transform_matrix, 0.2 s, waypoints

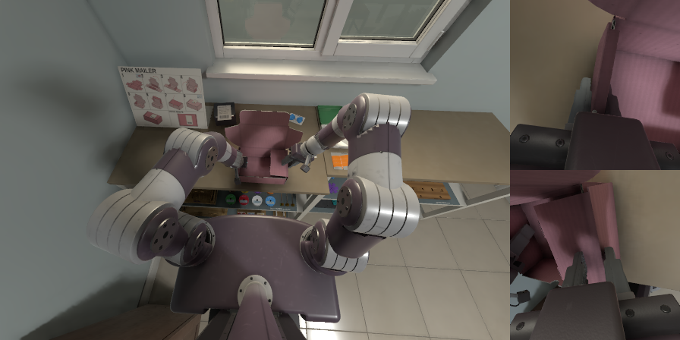R 423 -123 87, 7 47 -88, -1 -88 -47, 26. L 448 105 22, 43 0 -90, -2 -100 -1, 13. Base. Camera 8 3 751, 49 2 -87, 5 -100 0
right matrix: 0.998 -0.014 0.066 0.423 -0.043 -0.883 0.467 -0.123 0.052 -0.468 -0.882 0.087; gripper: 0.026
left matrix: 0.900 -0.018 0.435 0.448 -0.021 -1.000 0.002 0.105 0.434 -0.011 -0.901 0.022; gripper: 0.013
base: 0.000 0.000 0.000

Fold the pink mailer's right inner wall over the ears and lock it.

right matrix: 0.998 -0.013 0.067 0.423 -0.039 -0.911 0.411 -0.122 0.056 -0.413 -0.909 0.077; gripper: 0.025
left matrix: 0.892 -0.019 0.451 0.449 -0.030 -0.999 0.018 0.104 0.451 -0.029 -0.892 0.022; gripper: 0.008
